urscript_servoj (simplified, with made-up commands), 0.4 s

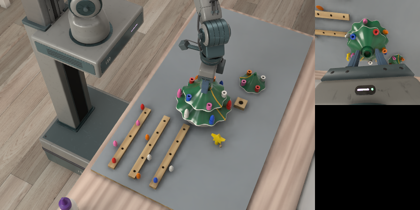R joints -36 49 -67 101 50 66 122, 562 -76 162, 0 0 -100, -18 98 0, 46. Torso joints 574. Base. Camera 786 -859 1155, -27 52 -81, 89 46 0
servoj([-0.6343, 0.8508, -1.1767, 1.7702, 0.8654, 1.1433, 2.1333])
rq_move(148)
set_torso([0.574])
set_base([0.000, 0.000, 0.0000])

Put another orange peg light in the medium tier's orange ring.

servoj([-0.6366, 0.8458, -1.1809, 1.7675, 0.8591, 1.1481, 2.1348])
rq_move(149)
set_base([0.000, 0.000, 0.0003])
